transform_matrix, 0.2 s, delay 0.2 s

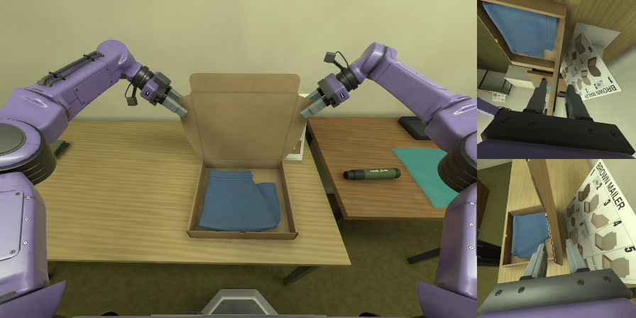R 641 -216 316, 1 71 -71, 100 -2 0, 38. L 649 185 316, -2 -71 -71, 100 -2 0, 38. Base. Head 0 48. Camera 129 0 641, 67 0 -74, 0 -100 0
right matrix: 0.014 1.000 0.012 0.641 0.709 -0.019 0.705 -0.216 0.705 -0.001 -0.709 0.316; gripper: 0.038
left matrix: 0.014 1.000 -0.016 0.649 0.706 -0.021 -0.708 0.185 -0.708 -0.002 -0.706 0.316; gripper: 0.038
base: 0.000 0.000 0.000
head: 0.002 0.839

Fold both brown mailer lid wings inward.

right matrix: 0.014 1.000 0.012 0.641 0.708 -0.019 0.706 -0.216 0.706 -0.001 -0.708 0.316; gripper: 0.000
left matrix: 0.008 1.000 -0.010 0.649 0.712 -0.013 -0.702 0.185 -0.702 -0.001 -0.712 0.316; gripper: 0.000
base: 0.000 0.000 0.001
